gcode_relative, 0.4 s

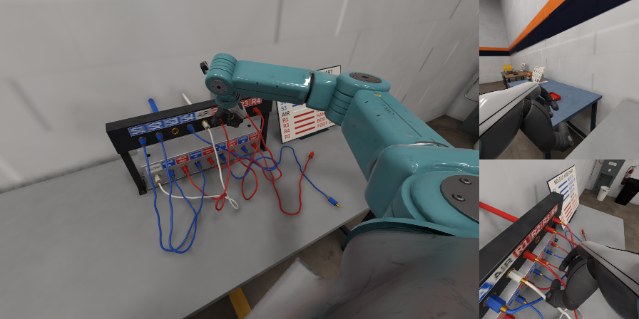R 559 -389 1090, 48 24 -84, -21 -91 -37, 11, tips 17 29 105, 18 66 106, 6 43 73. L 394 475 1064, 67 -21 -71, -52 -81 -25, 17, tips 17 -25 106, 17 -70 107, 6 -44 74. Base. Head -42 42. Camera 105 -56 1450, 55 -50 -67, -67 -74 0

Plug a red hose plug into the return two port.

T1 G91 G1 X33.3 Y20.1 Z-22.2 A-6.9 B1.3 C-1.2 S14.0
T1 M100 (thumb) 0.5 0.0 0.9
T1 M100 (index) 0.6 0.7 0.9
T1 M100 (middle) -0.7 -0.1 -0.1
T2 G91 G1 X0.0 Y0.0 Z0.0 A0.0 B0.0 C0.0 S16.6
